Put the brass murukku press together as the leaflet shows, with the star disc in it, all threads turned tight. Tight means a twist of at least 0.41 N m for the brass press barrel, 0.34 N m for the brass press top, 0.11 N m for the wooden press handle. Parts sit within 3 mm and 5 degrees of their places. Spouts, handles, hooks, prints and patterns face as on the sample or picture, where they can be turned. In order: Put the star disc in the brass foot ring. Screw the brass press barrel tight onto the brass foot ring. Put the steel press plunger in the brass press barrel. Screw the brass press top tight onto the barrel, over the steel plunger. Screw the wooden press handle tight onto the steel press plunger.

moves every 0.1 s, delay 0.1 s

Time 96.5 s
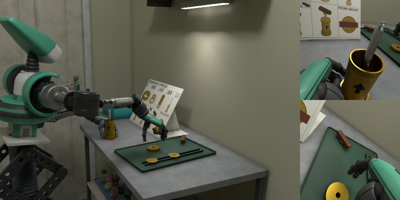C513 R505630621500600500596500527075t515502624i524592625m506592625r490540566l479539560e442569538 L446644669528569433408499461039t513491624i515418625m506455563r490457556l478458551e332633719

R499518500
R500523500t500503500i500497500m500497500
R500520500t500509500i500492500m500492500
R500514500t500513500i500488500m500488500 Lt501476497
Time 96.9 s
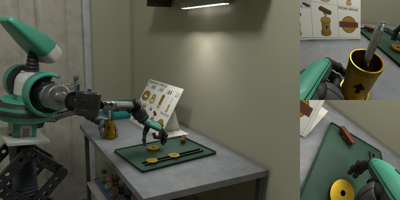C513 R505637621500600500596500527074t515502624i524591625m506591625r490540566l479539560e443569539 L446644669528569433408499461039t513491624i515418625m506455563r490457556l478458551e332633719

R500507500t500512500i500488500m500488500
Rt500502500i500501500m500500499
Rt501510500i500498500m500498499r500501499l500500498
Rt501522497i499493499m500493498r500500497
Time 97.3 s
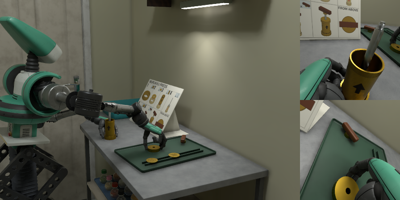C513 R505640621500600500596500527057t515510624i524582626m506582626r490540566l479539560e444569540 L446644669528569433408499461039t514491624i515418625m506455563r490457556l478458551e332633719

Rt502527496i499487499m499488498l501500497
Rr500500497l501501497
Rt502528495i499482498m500483497r500500497
Rt502528494r500500497l500500498
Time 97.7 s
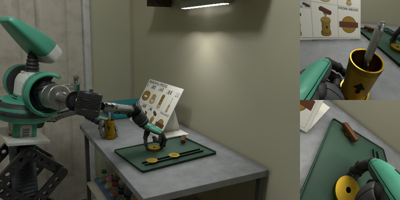C513 R505640621500600500596500527054t515514624i524583625m506583625r490540563l479539557e444569540 L446644669528569433408499461039t514491624i515418625m506455563r490457556l478458551e332633719

R500500500r500500497l500500498
R500496500500499500500t502529494i498484498l500500498
R499490501501497500500r500501497l500501498
R496480504501493499500
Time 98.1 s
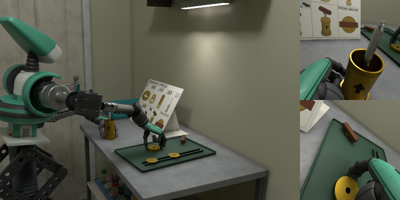C513 R505640621500600500596500527053t515513625i524581626m507581625r491540559l479540554e444569540 L446644669528568433408499461039t514491624i515418625m506455563r490457556l478458551e332633719

R490473508500490499500l500501498
R479472517500487500500
R470473525500485500500r499501499
R465474529500484500500
